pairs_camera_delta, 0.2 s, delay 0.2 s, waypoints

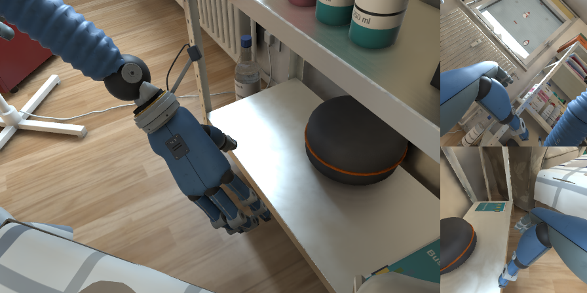R 50 67 746, 55 33 76, 29 78 -55, 154, tips 27 -18 196, 37 168 198, 7 168 200, -22 168 194. L -429 -325 754, 91 14 -40, -25 93 -26, 154, tips 26 17 196, 37 -167 199, 7 -168 200, -22 -169 194. Camera 676, -9 -67 -73

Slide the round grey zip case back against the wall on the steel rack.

R: position x=-1 y=-1 z=-1 rotation rx=+0.0 ry=+0.3 rz=+0.1 thumb thumb_x=+1 thumb_y=+0 thumb_z=+0 index index_x=+0 index_y=+0 index_z=+0 middle middle_x=+0 middle_y=+0 middle_z=+0 ring ring_x=+0 ring_y=+0 ring_z=+0 | L: position x=+0 y=+0 z=+0 rotation rx=+0.0 ry=+0.1 rz=+0.0
